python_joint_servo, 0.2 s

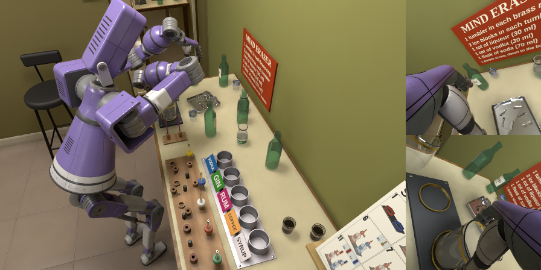R joints 130 2 -108 120 62 -94 107, 395 56 94, 3 -25 -97, 99 13 0, 96, tips 15 -11 123, 21 106 124, 4 107 125, -13 103 122. L joints 106 15 -47 94 42 -111 50, 580 38 279, 0 0 -100, -100 0 0, 96, tips 15 12 123, 21 -106 124, 4 -106 125, -13 -107 122. Torso joints 418. Base. Camera -255 -922 956, 49 54 -69, 71 -70 -4
right.servo_j([2.264, 0.042, -1.884, 2.095, 1.080, -1.641, 1.875])
right.gripper.move(0.096)
right.move_thumb(0.015, -0.011, 0.123)
right.move_index(0.021, 0.106, 0.124)
right.move_middle(0.004, 0.107, 0.125)
right.move_ring(-0.013, 0.103, 0.122)
left.servo_j([1.854, 0.268, -0.820, 1.633, 0.731, -1.934, 0.881])
left.gripper.move(0.096)
left.move_thumb(0.015, 0.012, 0.123)
left.move_index(0.021, -0.106, 0.124)
left.move_middle(0.004, -0.106, 0.125)
left.move_ring(-0.013, -0.107, 0.122)
torso.move(0.418)
base.move(0.000, 0.000, 0.000)

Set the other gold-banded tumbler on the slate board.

right.servo_j([2.266, 0.043, -1.882, 2.095, 1.082, -1.642, 1.874])
right.move_thumb(0.015, -0.012, 0.124)
right.move_ring(-0.013, 0.107, 0.122)
left.servo_j([1.853, 0.271, -0.819, 1.635, 0.732, -1.935, 0.880])
